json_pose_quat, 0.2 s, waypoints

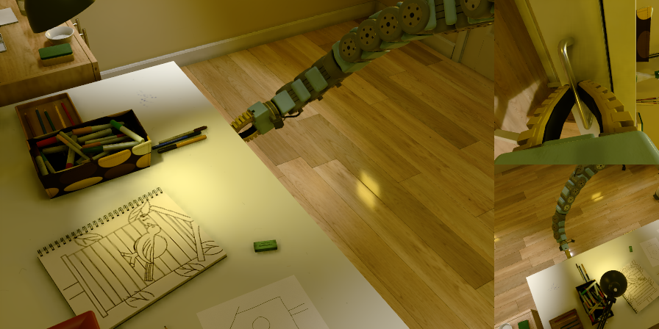R 595 380 21, 1 94 -33, 0 33 95, 5. Camera -459 907 947, 66 -36 -66, -49 -87 -1
{"arm": {"position": [0.595, 0.380, 0.021], "rotation": [0.003, 0.005, 0.815, 0.580], "gripper": 0.005}}

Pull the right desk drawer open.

{"arm": {"position": [0.596, 0.361, 0.021], "rotation": [0.002, 0.006, 0.815, 0.580], "gripper": 0.000}}
